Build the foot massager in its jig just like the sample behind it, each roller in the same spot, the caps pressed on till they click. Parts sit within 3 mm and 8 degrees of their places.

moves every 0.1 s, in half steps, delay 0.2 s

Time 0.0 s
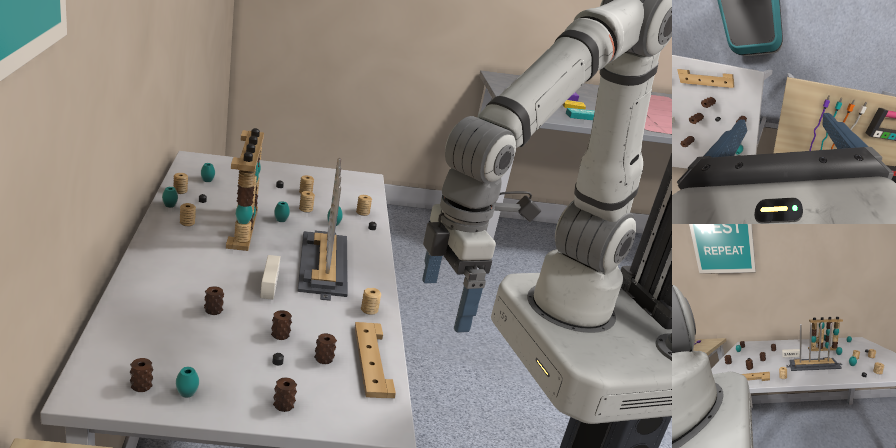C527 R553642463499600500525500403110e615547522

hold
R500494500
R500480500e500482500
R500462500e500464500
R500452500e502454500
R500450500e502456502
R500454500e502458502
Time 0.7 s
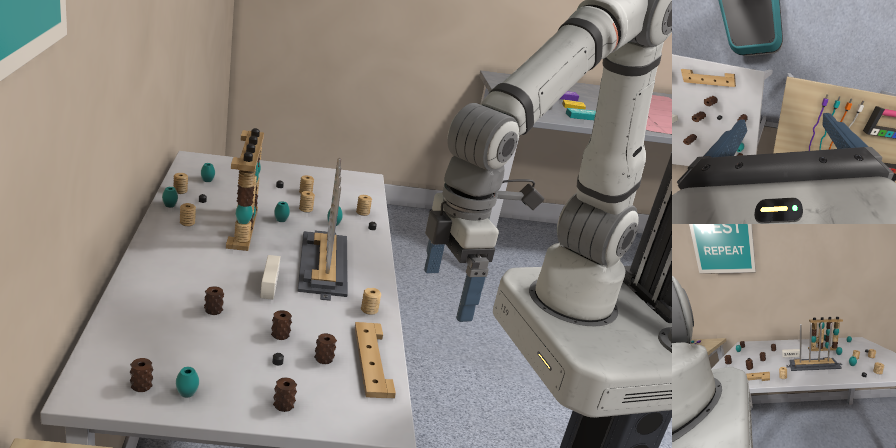C527 R553637463499600500525500403110e615544522

R500462500e498460500
R500478500e496466497
hold
hold
hold
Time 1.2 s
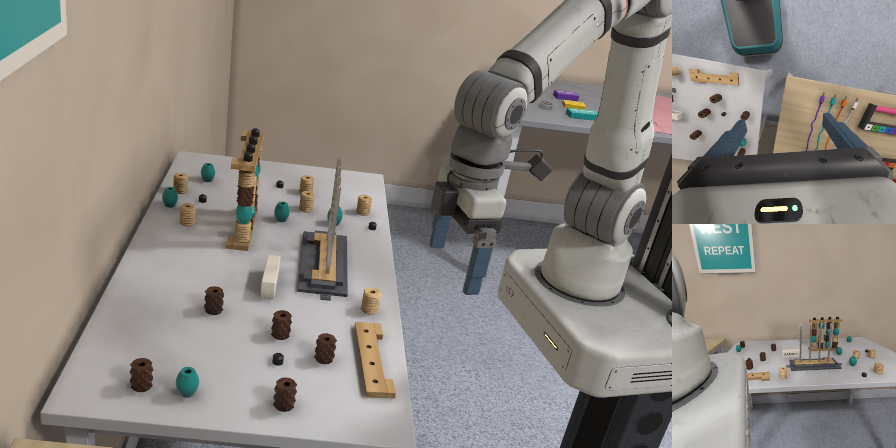C527 R553627463499600500525500403110e615533522

hold
R499500504500500500460
R495508517498504502460
R489516537497508506460
R483526562494512509460
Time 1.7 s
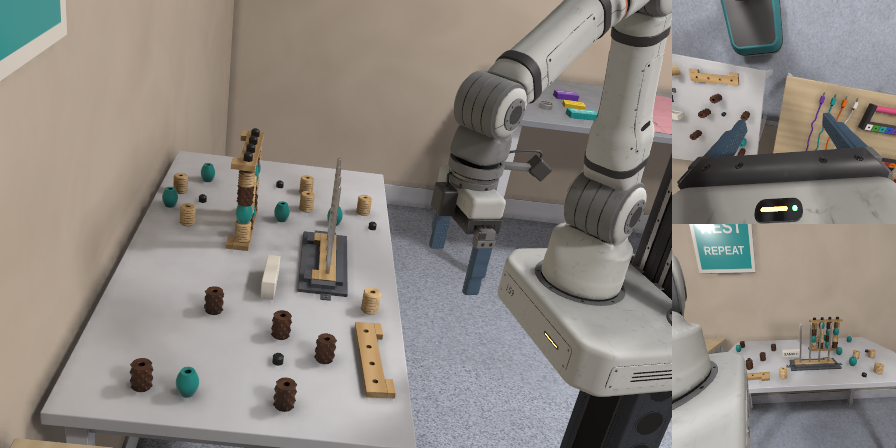C527 R553628463499600500525500403109e615533522

R479536584494516511466
R475540597492518511500
R472542601492518513500
R472544601493520515500
R474544601493520515500
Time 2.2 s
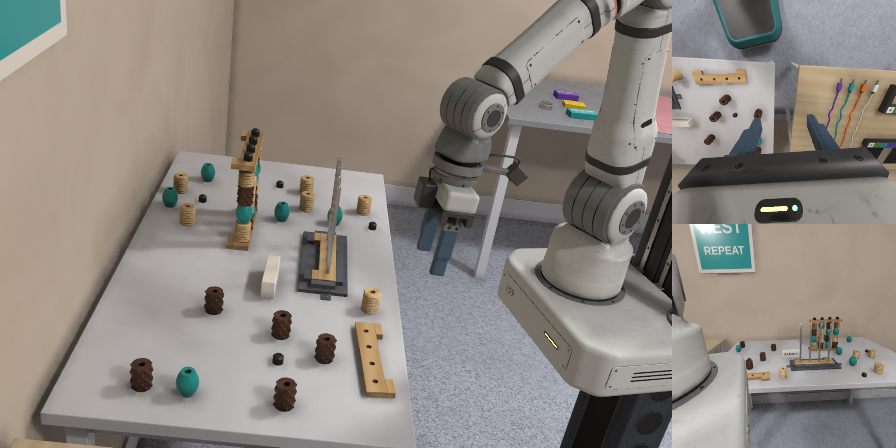C527 R547637483491599494513496401060e619531530

R474544601493520515500
R474544603493522515500
R474544603495522515500
R476544603497524516500
R475544605499524516500
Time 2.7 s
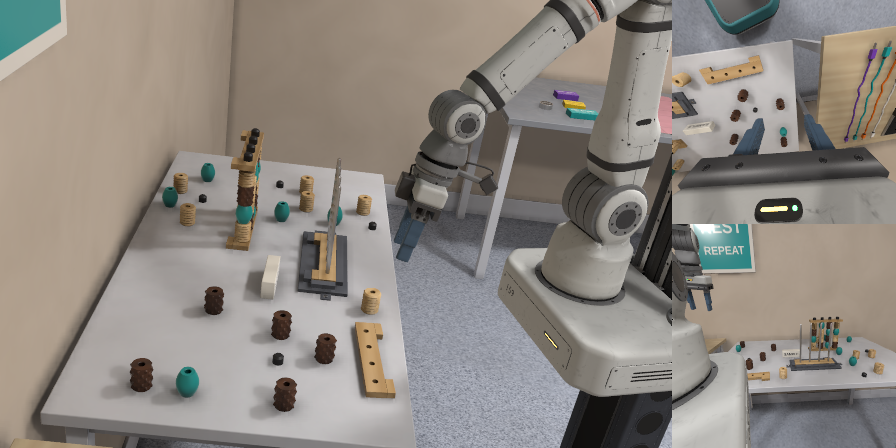C527 R541648510476597490495489401057e622530535

R475544607499526516500
R475544607503528517500
R475544609505528517500
R475544609507530517500
R476544612511532516500
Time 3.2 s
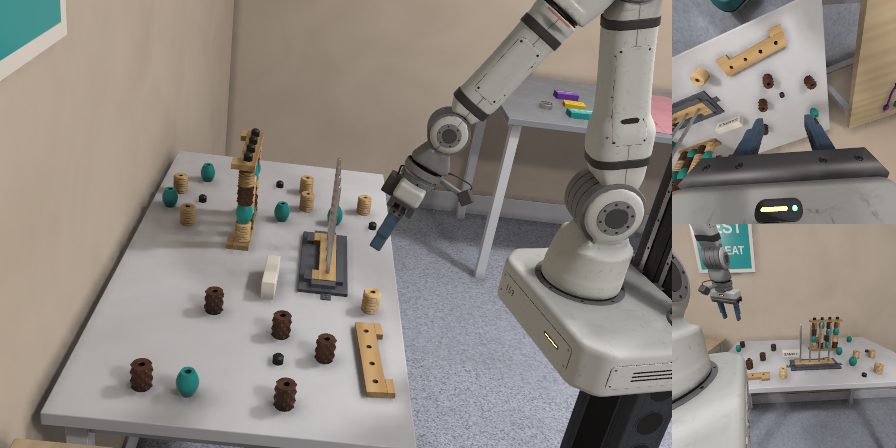C527 R535659534463593496476486404057e615531539

R481542610514534515500
R485538607516536513500
R489532600518536511500
R492526592518534511500
R493522586519534509500
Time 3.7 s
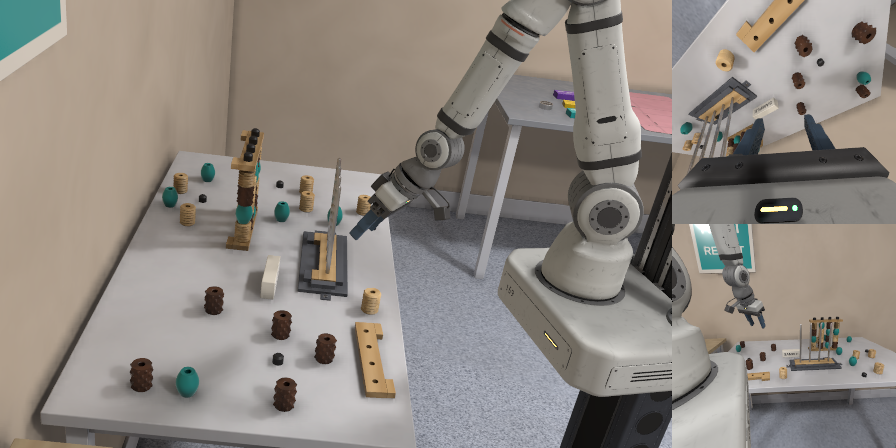C527 R530670565452585519449490415057e599536545

R496518579519534507500
R496514566517530505500
R497512554516526503500
R497508540512520502500
R497506526508512501500
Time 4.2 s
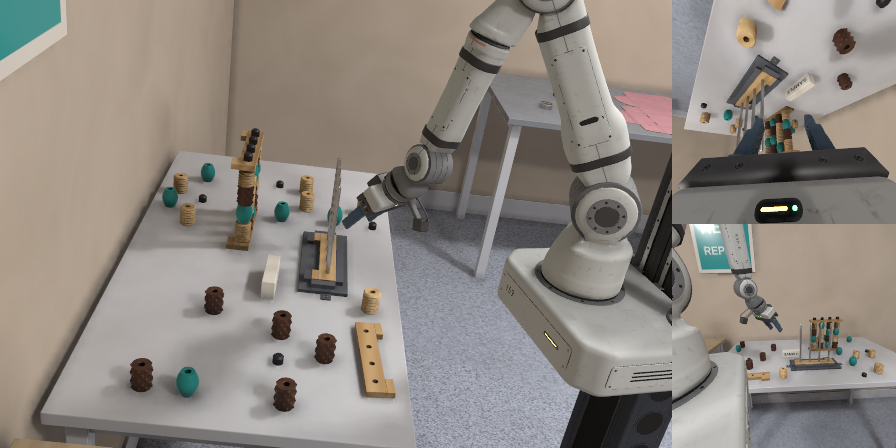C527 R529675585455577545427498432057e587542551

R500502512504506501500
hold
hold
hold
R488504490500494502500
R474510477498486502500
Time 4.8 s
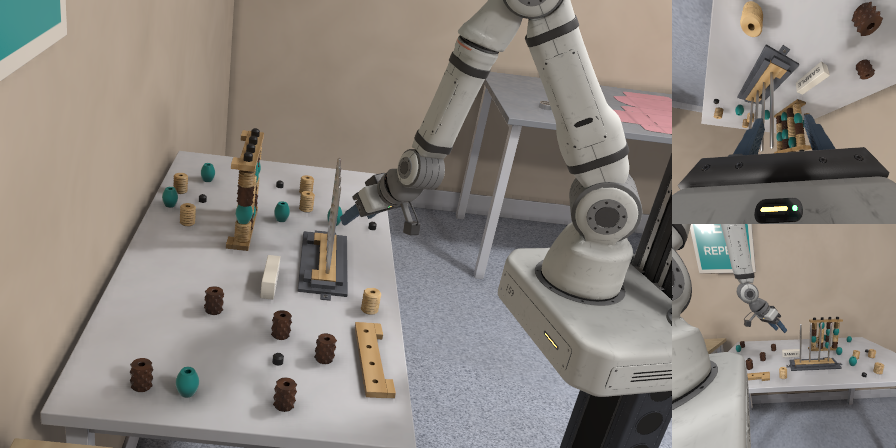C527 R528676590459574553422501438057e582544552

R458516460498476500500
R448520448498468500500
R441524441498464500500
R438526436498462500500
R436526434498460502500
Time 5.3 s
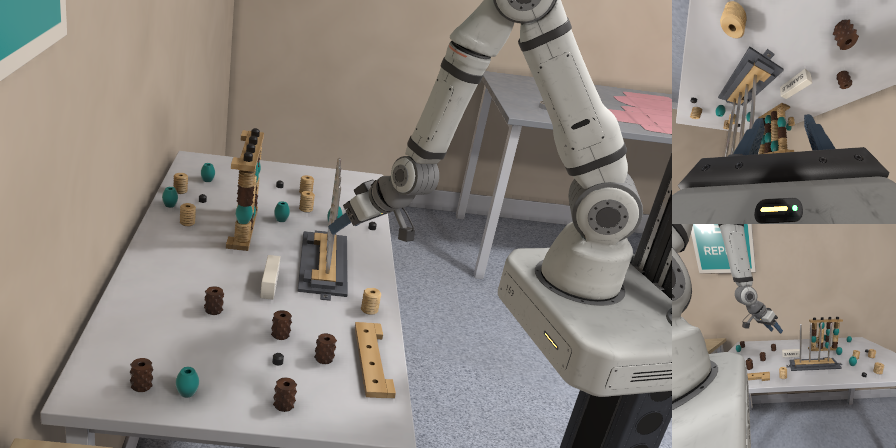C527 R520679583451575545432500426057e578547550

R436526434498460502500
R438526434496460501500
R439526432496460499500
R439526432498460500500
R439526432498460502500
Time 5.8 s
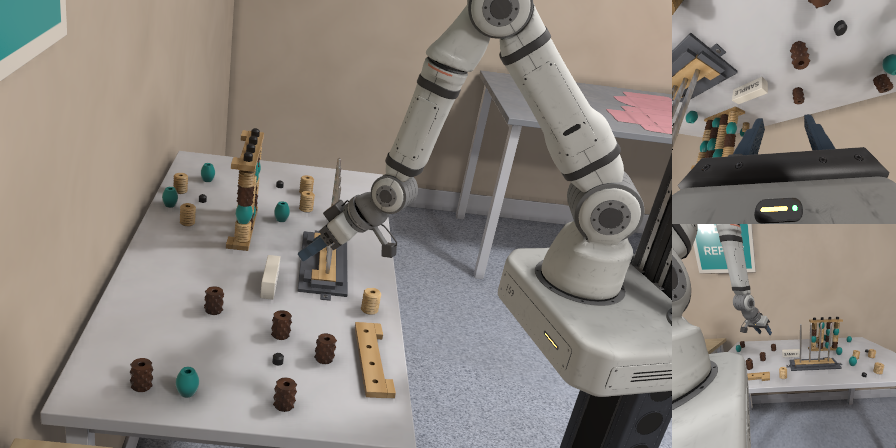C527 R504686565439575524462498408057e568553548

R439526432498460502500
R439526430498462502500
R440526428498462502500
R441526429500460500500
R441526431500460500500
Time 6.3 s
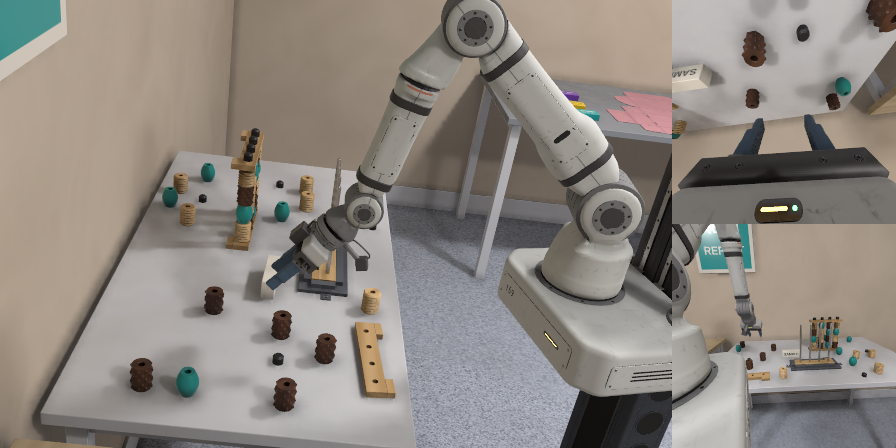C527 R488693548434575500497497400057e559562545

R441528429500460502500
R444528427500460502500
R444528425500460502500
R446528426502462502500
R447528430502464502500
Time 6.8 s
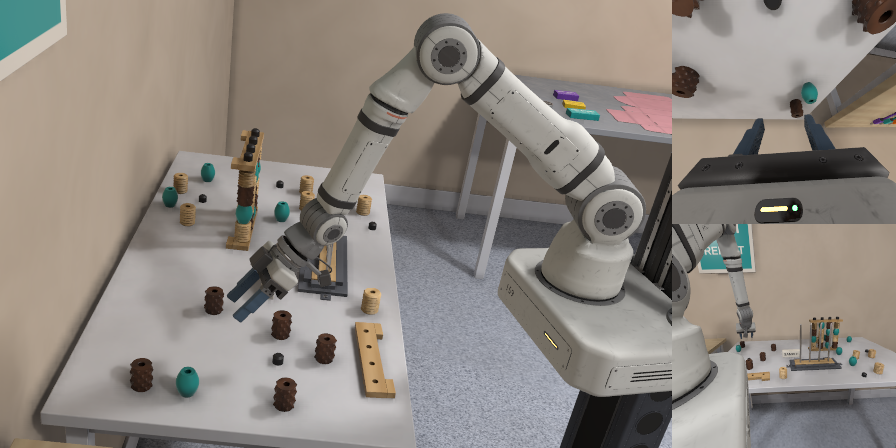C527 R472701529438575477532497405057e550573541

R454524437502466502500
R463520447502472502500
R474514461500480502500
R482508475500486502500
R492504488
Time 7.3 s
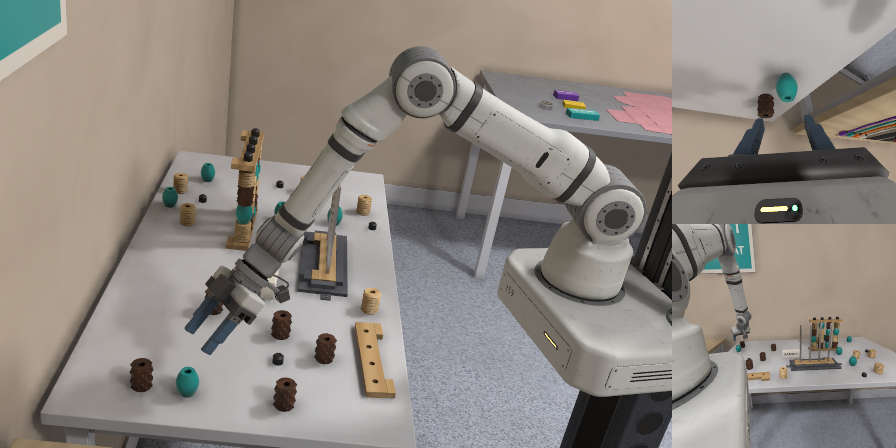C527 R459708511447575460559500420057e542586536

hold
hold
R500498500
R500500500
R500512498
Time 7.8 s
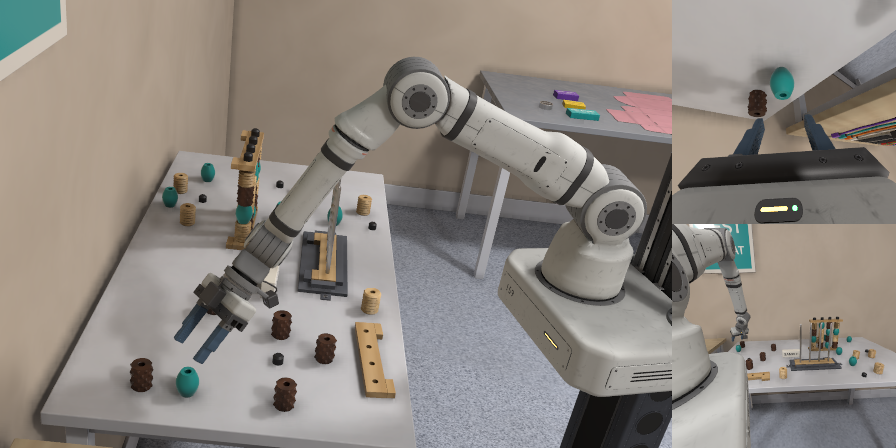C527 R457709508449574457564500423057e541590535

R498528498
R496548497
R496562497
R498562498500498500500
R498554498
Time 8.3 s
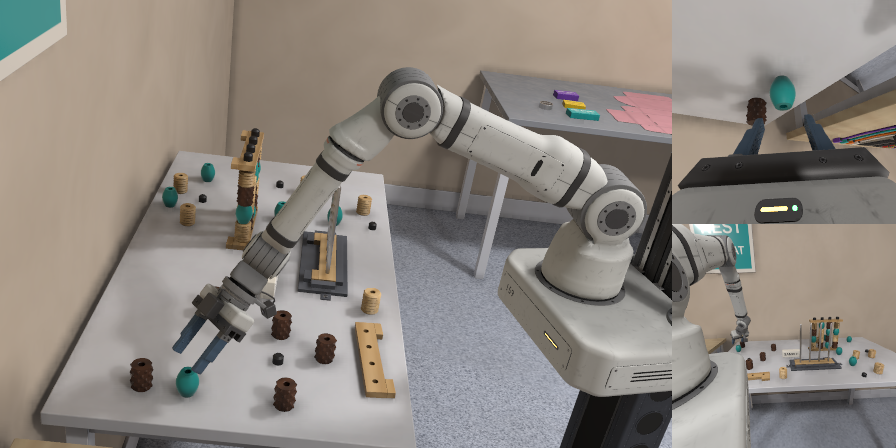C527 R456715507449574457564500423057e539594535

R500540500
R500528500
R500512500
hold
R500498500
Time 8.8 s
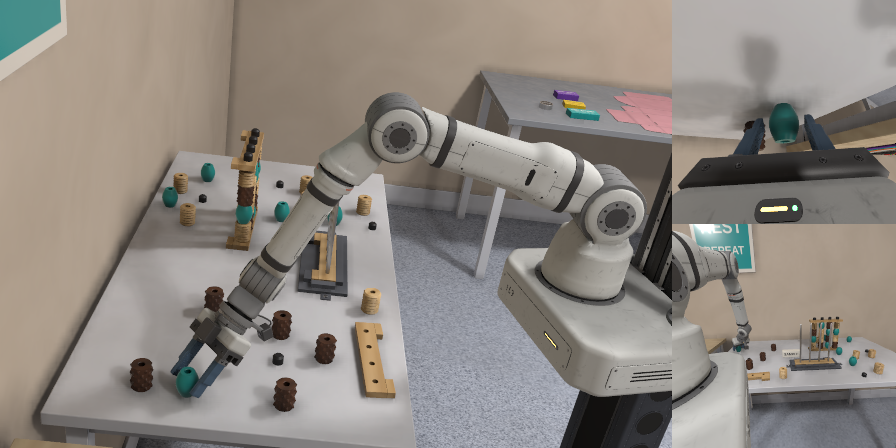C527 R456728507449574456565500424057e535605535

hold
R500500500500500500460
R500500500500500500460
R500500500500500500460
R500498500500500500460
R500498500500500500460
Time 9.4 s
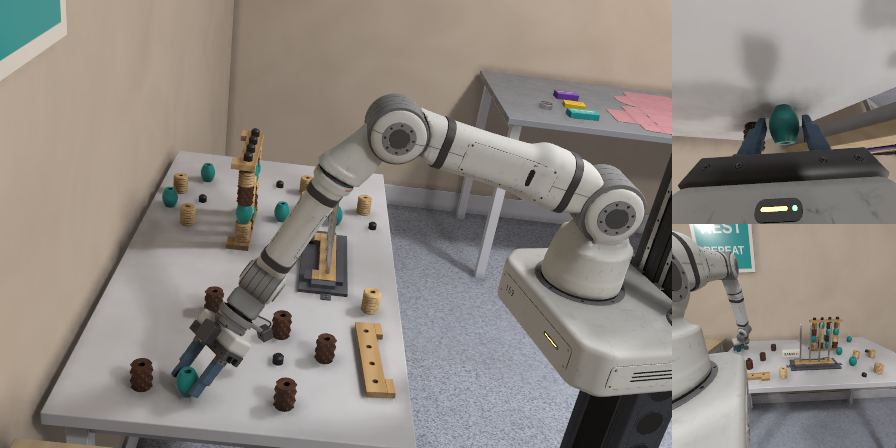C527 R456728507449574456565500424046e535606535

R500498500500500500490
R500496500500500500490
R500482500500500502490
R502462500
R502434502500500500500
R503414507
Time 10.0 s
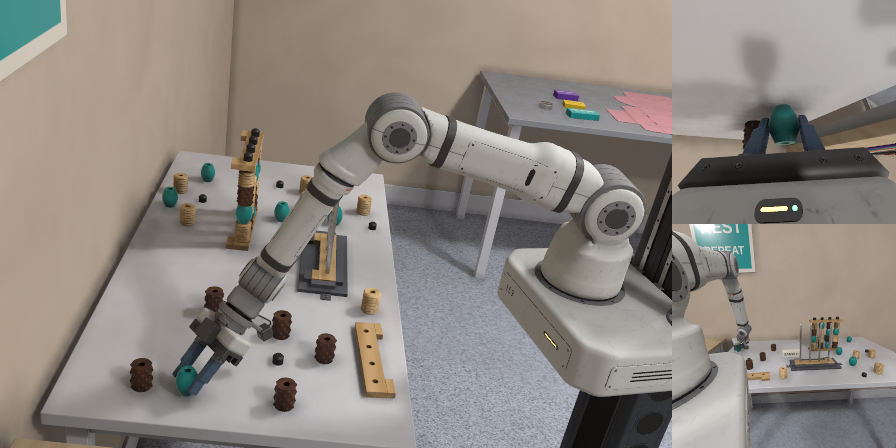C527 R456727507449574456565500424041e535604535

R508406524500504498500
R517408544500506498500
R525420563500508498500
R531432579500510498500
R534442585498512498500
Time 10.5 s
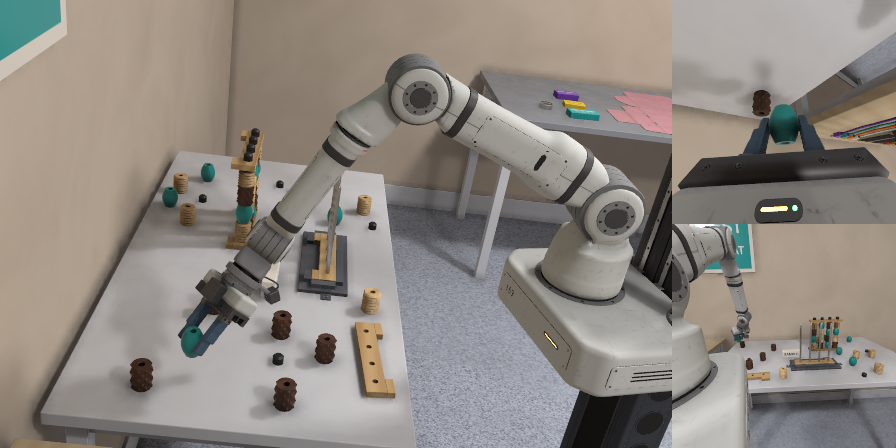C527 R458706512448575458563500422040e542586537

R535446589498512498500
R537450592500512498500
R537452592500514498500
R537454592500514498500
R539454592500514498500
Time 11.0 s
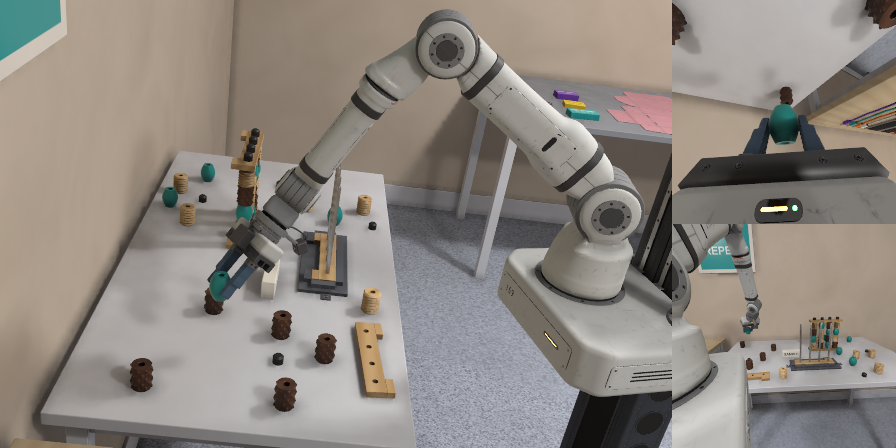C527 R467690534445575463555499416040e552570549

R538456594500512498500
R540458594500514498500
R540460594500514500500
R543460593500514500500
R543460593500514500500
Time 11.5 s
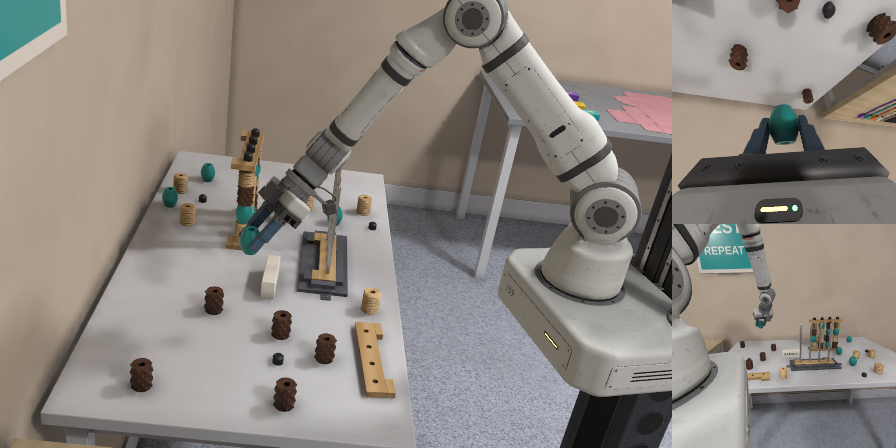C527 R477678559442576470544498410040e564559560

R542460595502514500500
R542462595502514500500
R542462595500516500500
R542462595500516500500
R545462593502514500500
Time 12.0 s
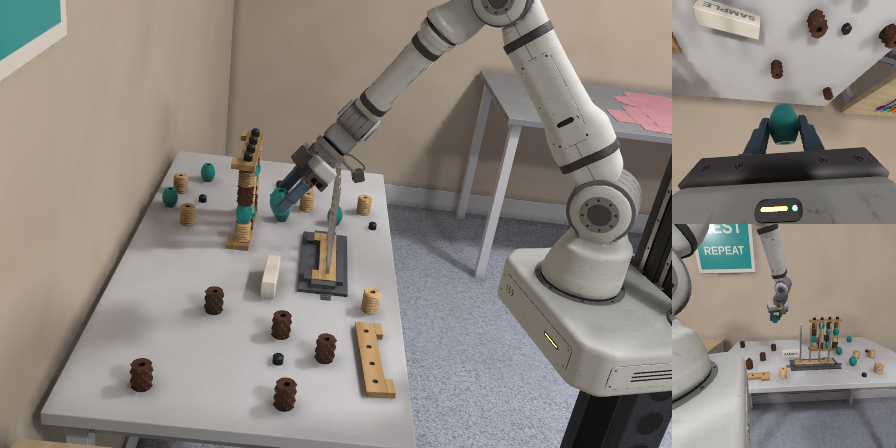C527 R488668583438576478532499405040e577552568

R545464593502514500500
R544464595500516500500
R546468595500516500500
R548470596502516502500
R548472596502516502500
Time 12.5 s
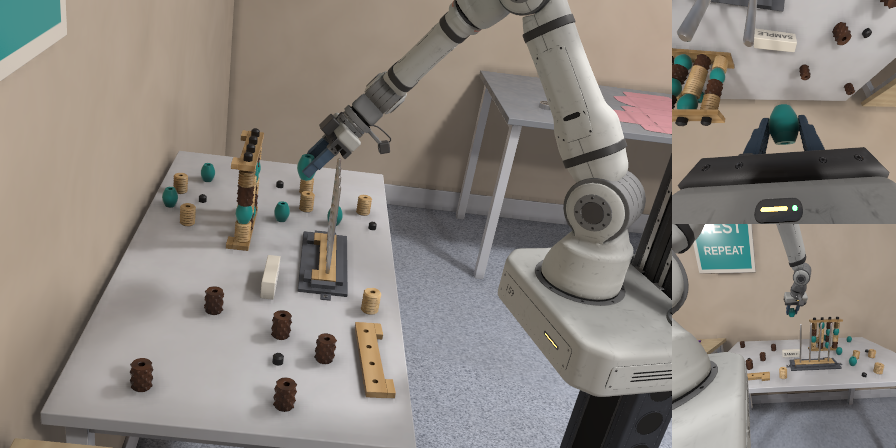C527 R500658608436576487518499402040e588547575

R548474596502516500500
R545486591502514500500
R540502582502514502500
R528524560500510502500
R516542537500506500500
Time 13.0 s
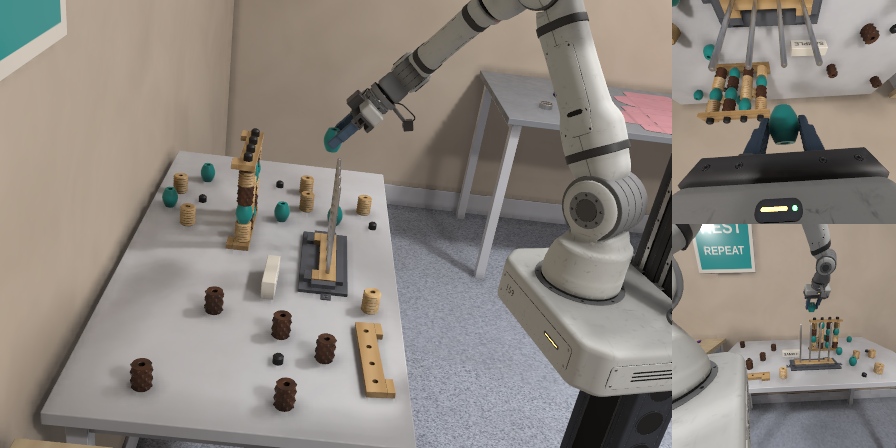C527 R513652633434575497505500400040e597546581

R507544516
R503532507
R502516500
hold
hold
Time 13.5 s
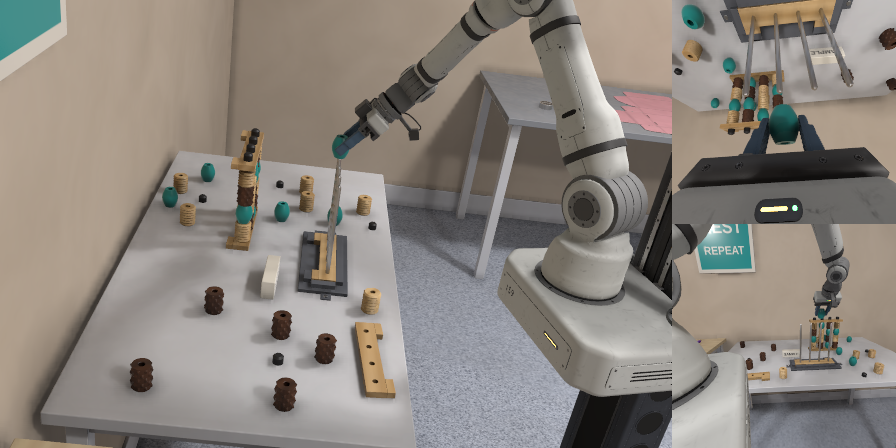C527 R517660643433575500500500400040e596551589

R498500498
R500502500
R502508502
R504516503
R504522503
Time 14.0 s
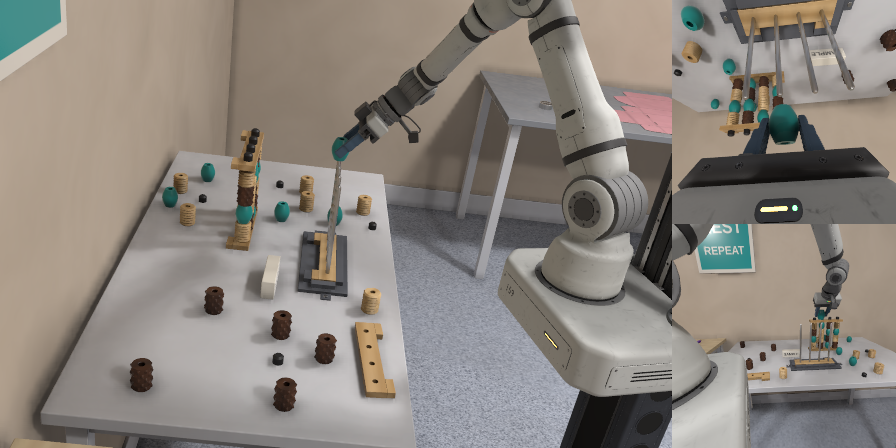C527 R517661643433575500500500400040e595551589

R502524502
R502524500
R500528500
R500546500
R500566500
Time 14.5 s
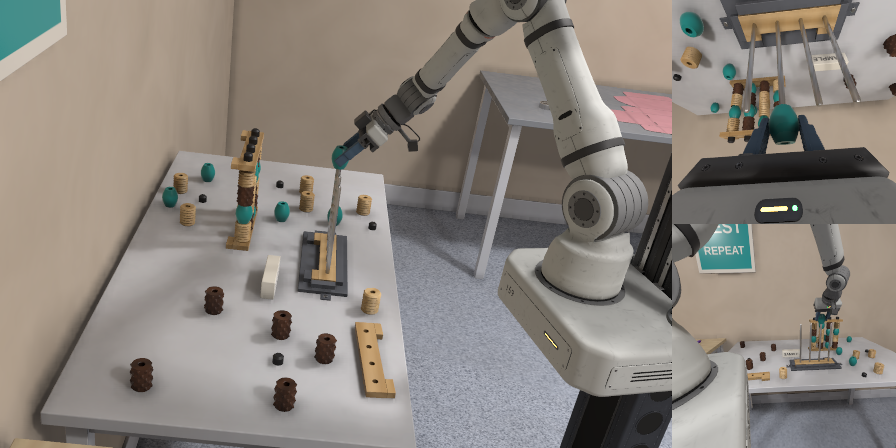C527 R518667643433575500500500400040e594554592

R500590500
R500604500
R500610500
R500610500
R500608500
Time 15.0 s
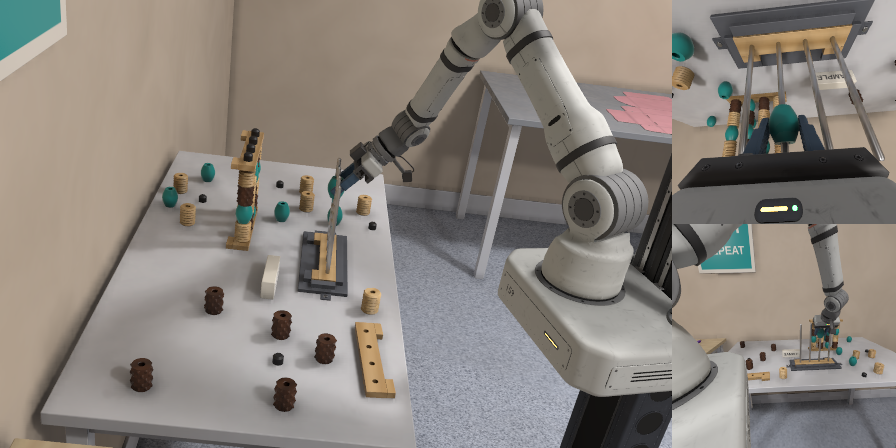C527 R518689643433574500500500400040e588565601

R502604498
R502590498
R500574500
R500554500
R500536500
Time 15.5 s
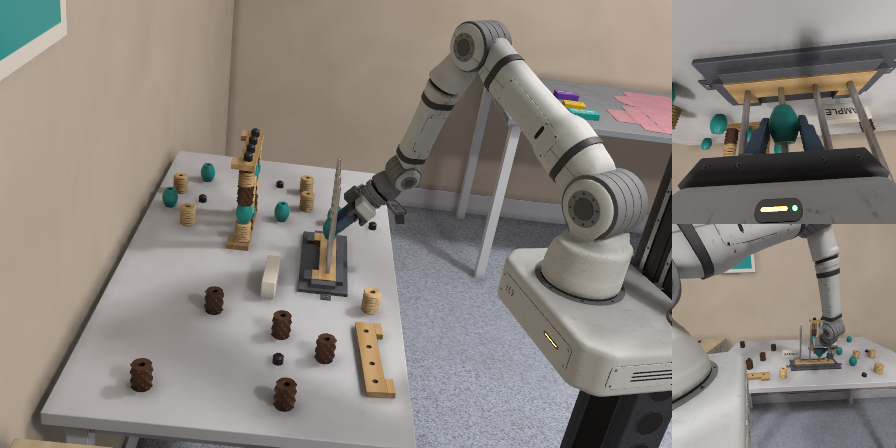C527 R518715643433574500500500400040e580585612

R500518500
hold
hold
hold
R500498500498500500517
hold
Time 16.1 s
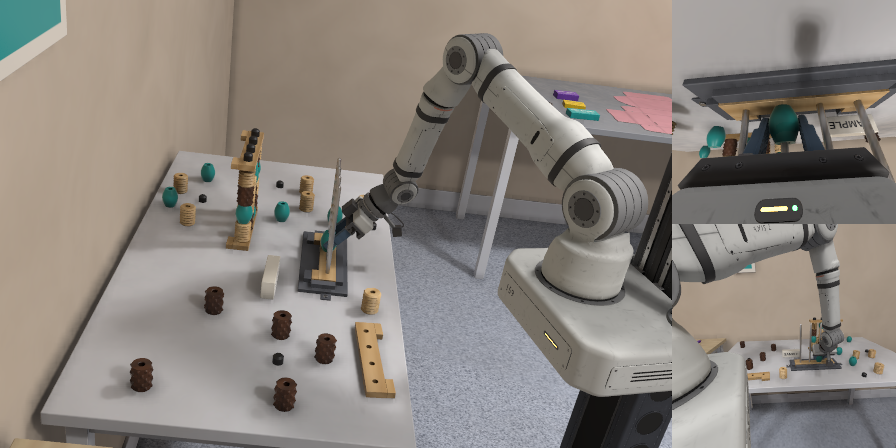C527 R518722643433574500500500400040e578592614

hold
hold
hold
hold
R510496500
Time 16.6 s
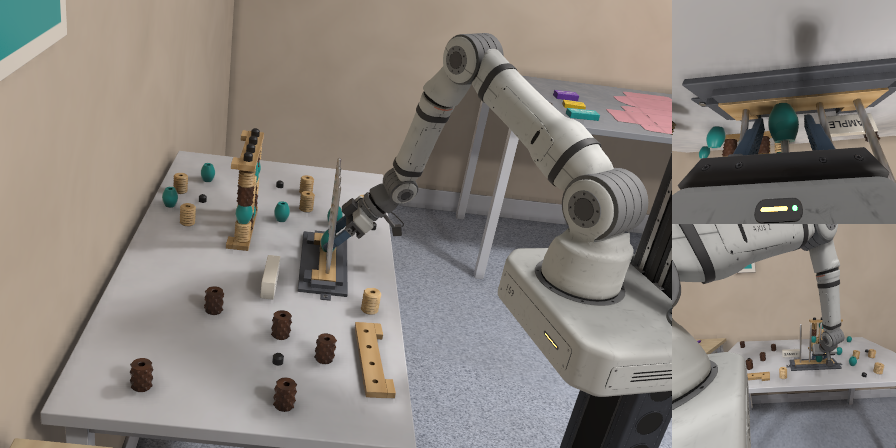C527 R518722643433575500500499400057e578592614

R527488499
R544480506
R556472514
R555470536502500502500
R545474567500502502500
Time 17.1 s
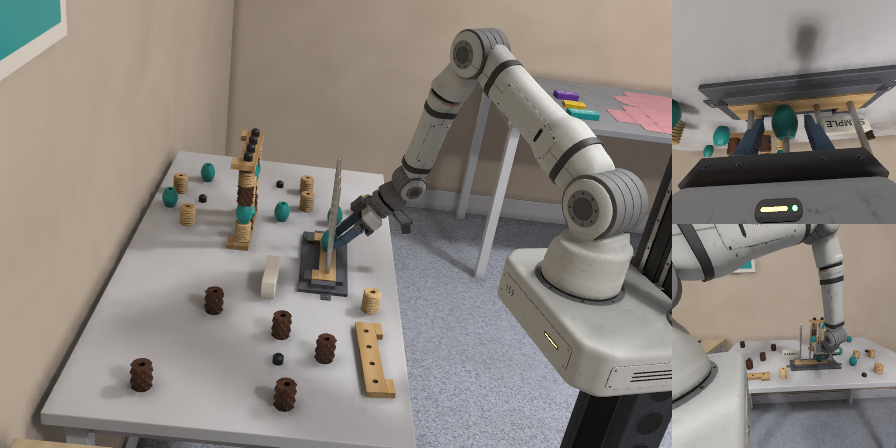C527 R524719644433575500500499400057e581589615

R534480593
R528486604500502500500
R524486608
R521486609
R521488609500502500500
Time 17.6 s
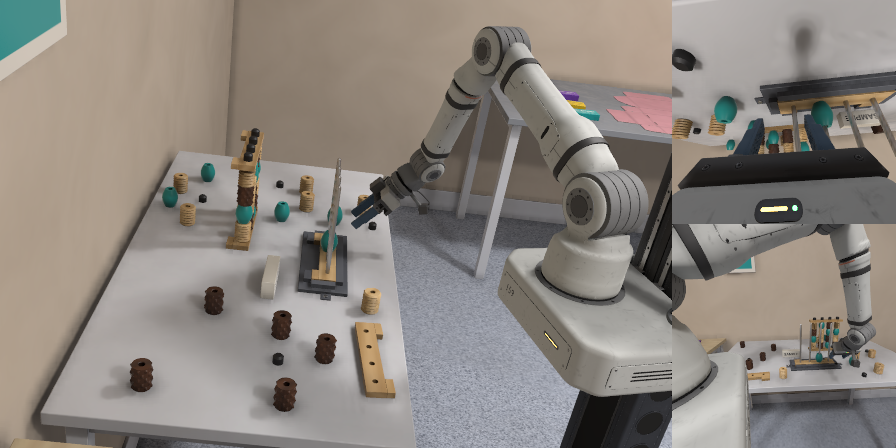C527 R535713664433574501498499400057e593588621

R519488609
R519486609
R520486607502504500500
R518488597
R516490582
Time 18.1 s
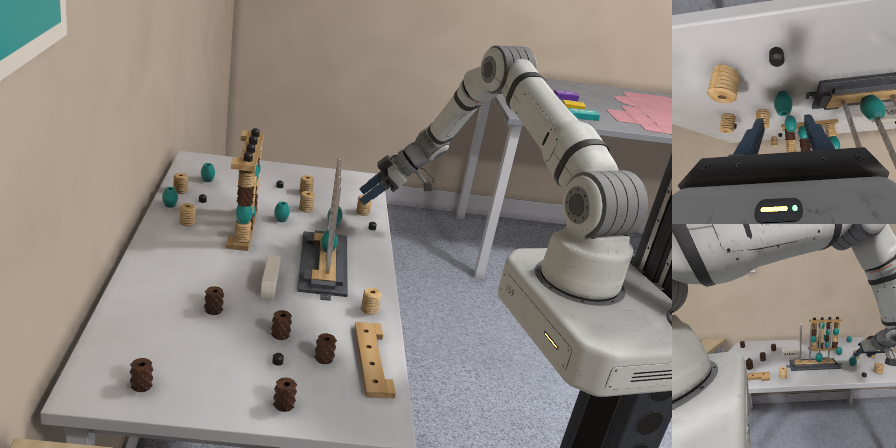C527 R540710693433574501498499400057e601599629

R511492563500502500500
R508494544
R504496525
hold
R500498502
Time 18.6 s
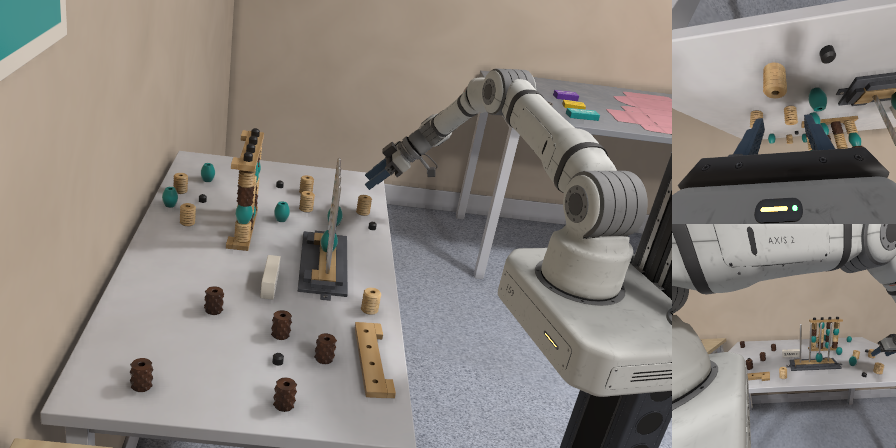C527 R544708710433574502496499400057e605613634

R500498500
hold
R500508500
R498518502
R497534504502500498500
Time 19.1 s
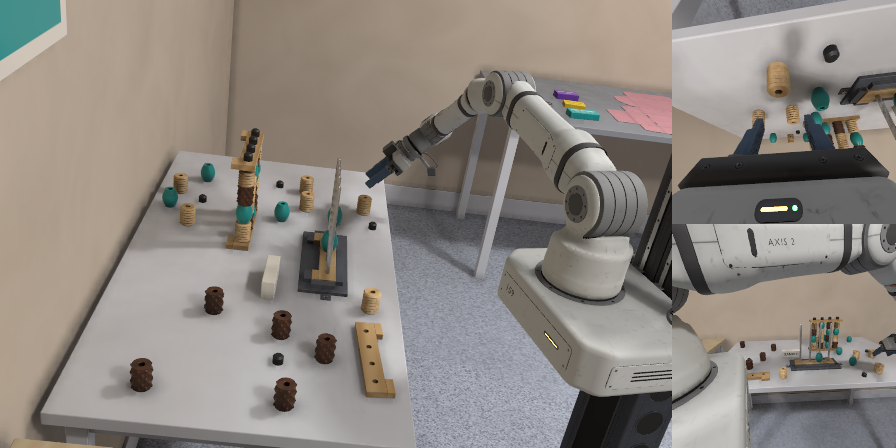C527 R544707711433574503495500400057e605614634

R497550504
R497558504
R497552504
R497542504
R498530502
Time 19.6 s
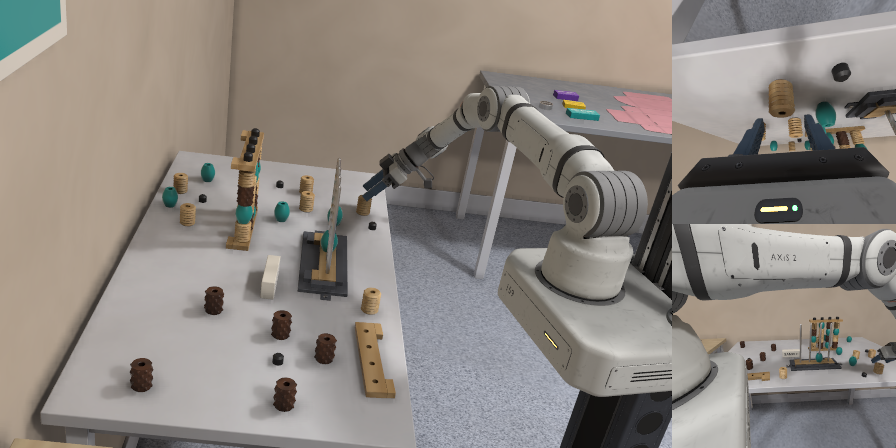C527 R544717712433575503496501400057e604623635

R498518502
R500508500
hold
hold
hold
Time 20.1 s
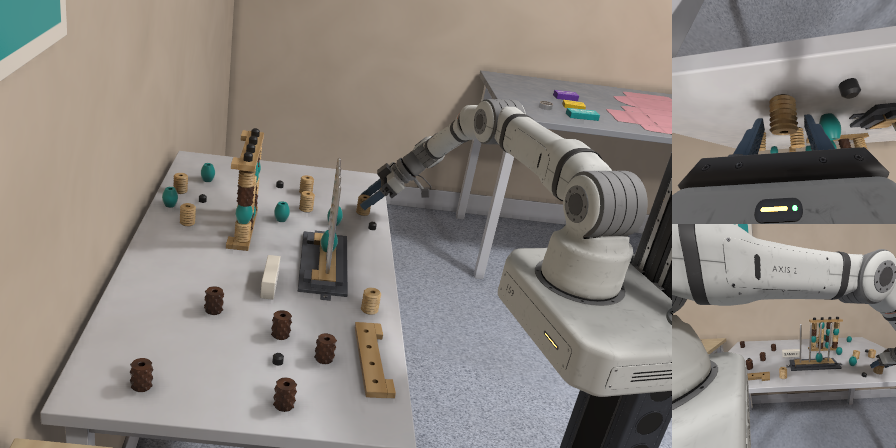C527 R543725712433574503495501400057e604630635

R500500502500500500460
R500500500500500500460
R500500500500500500460
R500498500500500500460
R500498500500500500460
hold
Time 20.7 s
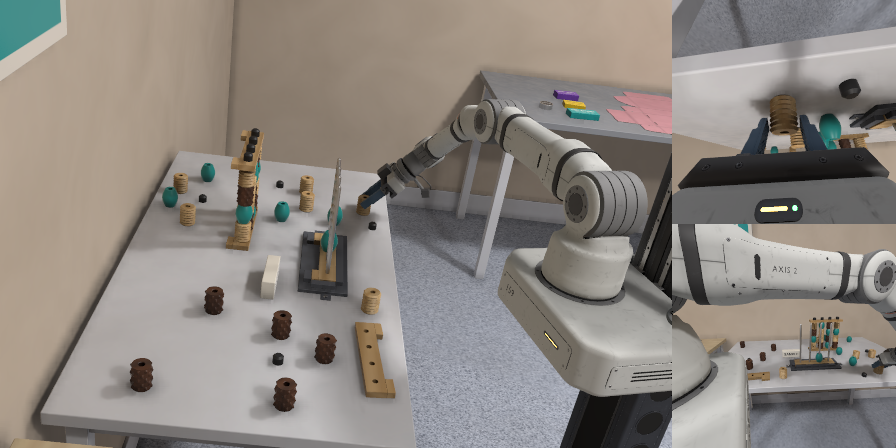C527 R543725713433574504495501400040e604630636

R500490500
R500474500
R500448500
R498426498
R490410488
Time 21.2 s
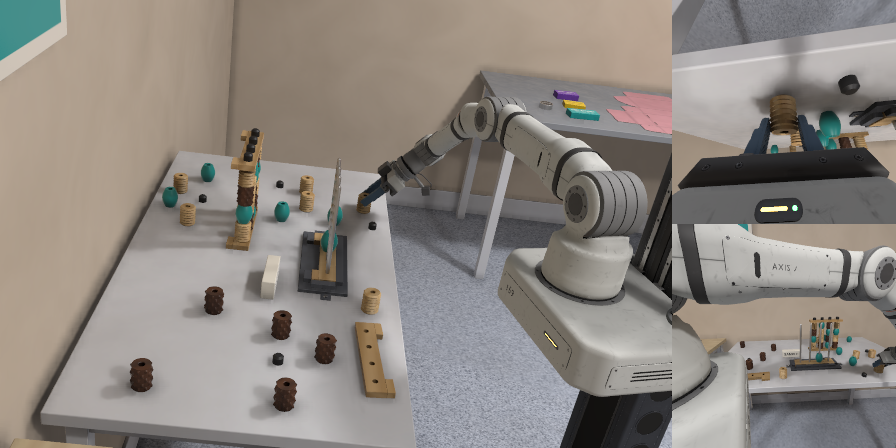C527 R543722713433574504495501400039e604628635

R478406474
R463410459
R454420447500498500500
R448428438
R448430436500498502500
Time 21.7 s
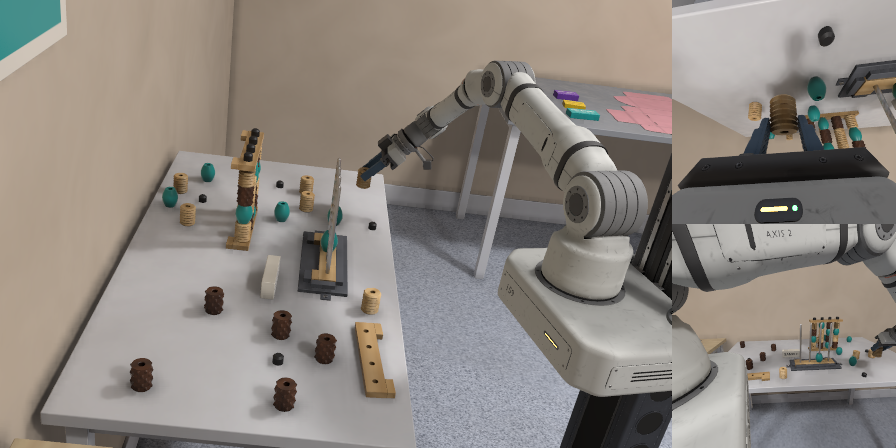C527 R539700708433574504495501400039e602605632

R447432434
R447434434500498502500
R447434432
R447436430500498502500
R450436428
